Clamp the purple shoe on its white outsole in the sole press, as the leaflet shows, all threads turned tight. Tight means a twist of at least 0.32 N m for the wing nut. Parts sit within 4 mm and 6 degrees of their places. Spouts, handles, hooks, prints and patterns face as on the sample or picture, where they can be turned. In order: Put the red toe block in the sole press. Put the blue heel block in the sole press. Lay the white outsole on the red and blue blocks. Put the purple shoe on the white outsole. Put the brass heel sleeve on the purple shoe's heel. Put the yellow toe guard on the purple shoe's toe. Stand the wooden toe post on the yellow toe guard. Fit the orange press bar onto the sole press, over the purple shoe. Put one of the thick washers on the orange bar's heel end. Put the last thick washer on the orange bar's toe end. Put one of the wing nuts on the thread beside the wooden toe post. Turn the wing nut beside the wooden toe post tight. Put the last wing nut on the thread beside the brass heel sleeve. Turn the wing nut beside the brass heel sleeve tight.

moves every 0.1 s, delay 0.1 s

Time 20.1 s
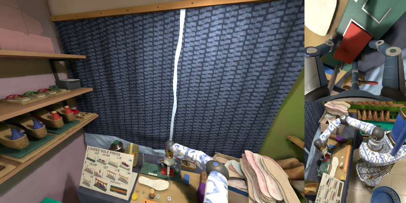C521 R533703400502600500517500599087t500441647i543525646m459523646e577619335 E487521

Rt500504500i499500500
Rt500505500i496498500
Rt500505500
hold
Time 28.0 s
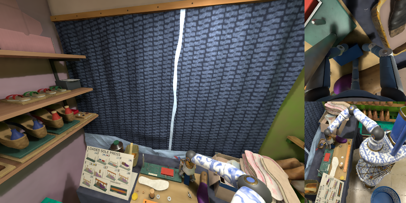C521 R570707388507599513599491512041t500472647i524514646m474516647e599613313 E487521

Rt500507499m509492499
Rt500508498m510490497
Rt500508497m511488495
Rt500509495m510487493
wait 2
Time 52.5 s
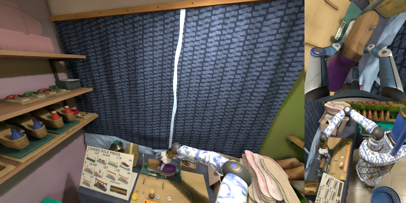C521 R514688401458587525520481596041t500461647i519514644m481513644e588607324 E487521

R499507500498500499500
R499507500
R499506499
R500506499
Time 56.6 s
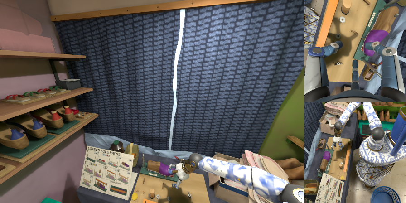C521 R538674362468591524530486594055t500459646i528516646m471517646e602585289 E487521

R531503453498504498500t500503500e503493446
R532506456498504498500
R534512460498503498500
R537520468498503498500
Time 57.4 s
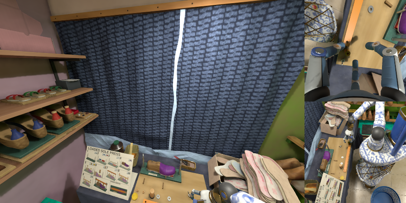C521 R567688333474594523538488592058t500463646i532519646m468519647e605587252 E487521

R516521497499502498500
R508512499
hold
hold
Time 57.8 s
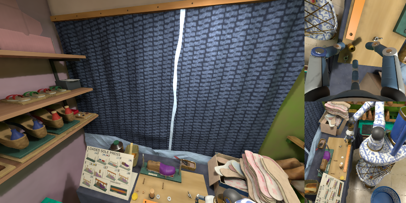C521 R573695331476594523540488591058t500463646i532519646m468519647e607592251 E487521

hold
R500507500t500502500i498499500m503498500
R500514500t500508500i493496500m507496500
R500518500t500511500i490494500m510494500
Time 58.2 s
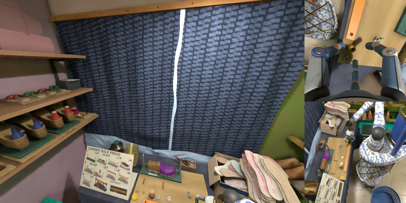C521 R573697331476594523540488591056t500464646i531518646m469518647e607592252 E487521

R500518500t500511500i490494500m511494500
R500516499t500512500i490494500m511494500e504512505
R500512500t500511500i490494500m511494500e503510504
R500507500t500509500m507496500e502505502
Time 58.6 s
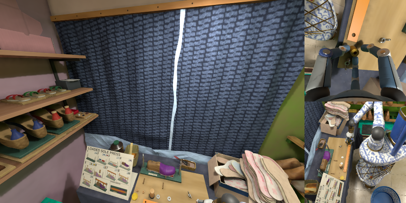C521 R573704331476594523540488591028t500478647i520512647m481511647e609597254 E487521

Rt500503499i495497498m506497498e500501503
Rt500503498i494496497m506496496
R500500500499500500500
Rt500506498i493496497m507495497
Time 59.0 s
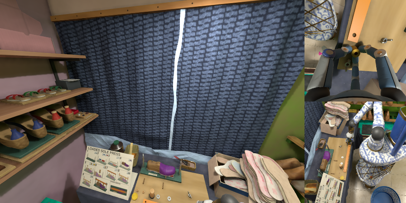C521 R573705331476594523540488591018t500482646i515508646m486509646e609598255 E487521

Rt500507498
hold
Ri493496497
Rm508495496
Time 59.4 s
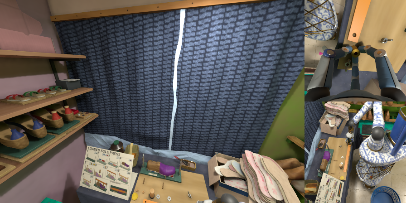C521 R573705331476595522540489591017t500483646i515509646m486508647e610598256 E487521

hold
Rt500507497
Ri492495497
Rm508494496
Ri492495496
R500495500500501500500
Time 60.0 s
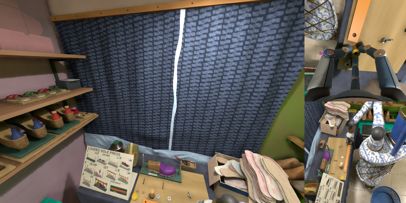C521 R573705331476595522540489591017t500483646i515508647m486508647e610598256 E487521

R498487501500502500500t500508497m509494496
R493476502500504499500t500508496i492495496m509494495e494483496
R486467503500505499500m510494495
R479460504500506500500
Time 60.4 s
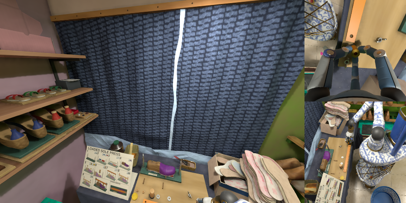C521 R571698332478595523544488589017t500483646i514508646m486508647e608594255 E487521

R474456506500506501500
R469455510500506500500
R466459515500507500500
R464467523500507501500e486475527
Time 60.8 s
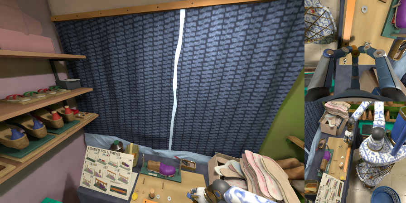C521 R559680335481595525552488585017t500483646i514508646m486508647e601579256 E487521

R462475529500507501500e487480539
R462483535500508501500e485482549
R463490539500508501500e481485555
R464495542500508500500e479490557
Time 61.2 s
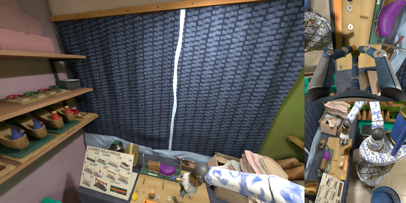C521 R543670349484595527561488578017t500483646i514508646m486508647e595568272 E487521

R464498542500508500500
R465500543501508500500i493494496
R465500543501508500500
R466500543501508500500
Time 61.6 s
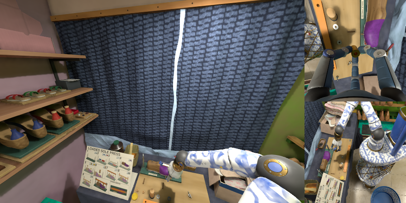C521 R528669367488595529570488570017t500483646i514508646m486508647e585565297 E487521

R466500543501508500500
R466500543501508500500e475514542
R465501543502507500500
R467503542502507500500
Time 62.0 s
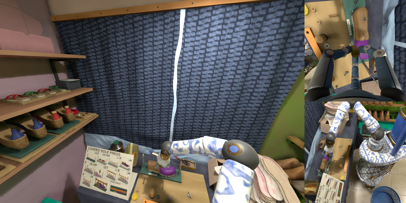C521 R513669385491595531578487561017t500483646i514508646m486508647e573569316 E487521

R470505539501506500500
R476508532501506500500
R483512523502505500500
R491512513502504500500
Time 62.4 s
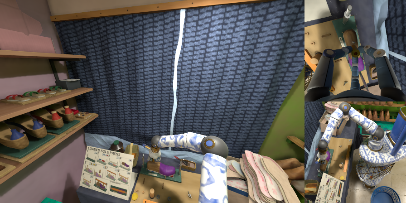C521 R500672400493594533583487554017t500483646i514508646m486508647e561577330 E487521

hold
R501501501
hold
hold
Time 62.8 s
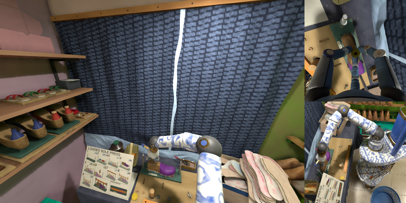C521 R499674403494594534585486552017t500483646i514508646m486508647e558579333 E487521

hold
R501502501495500500500
R500504501491500499500
R500506501492499499500
R500507500496499500500
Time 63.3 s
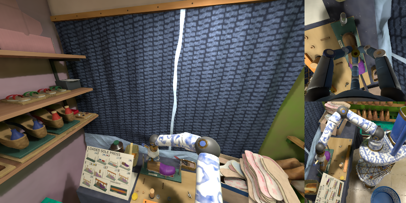C521 R499675403495596527584490553017t500483646i514508646m486508647e558582335 E487521

R500507499
R500506500
R500505500
R500503500t500509496i494494497m509493495
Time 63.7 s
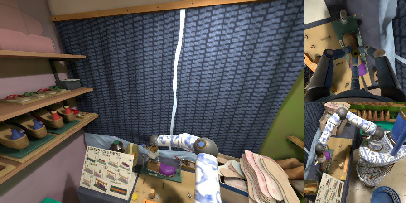C521 R499678403494597525584491553017t500483646i514508646m486508647e557585337 E487521

hold
hold
hold
R500500499t500504498i496497498m505497497
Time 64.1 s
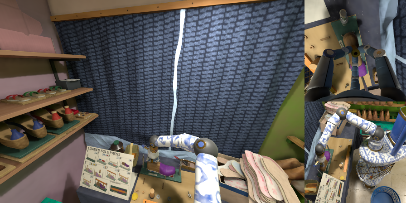C521 R499679403494597525584491553017t500483646i515508646m486508647e557585337 E487521

Rt500501500i499500500m500500501
Rt500499500i501501500m499500500
Rt500499500i502501500m498501500
Rt500498499m498501499
Rt500497500i502501500m497501500
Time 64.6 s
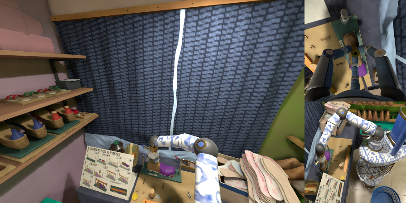C521 R499679402494597525584491553020t500481647i516509647m485509647e557585337 E487521

Rt500496500i503502500m497502500
Rt500498500m497502500
Rt500499500
Ri501501500
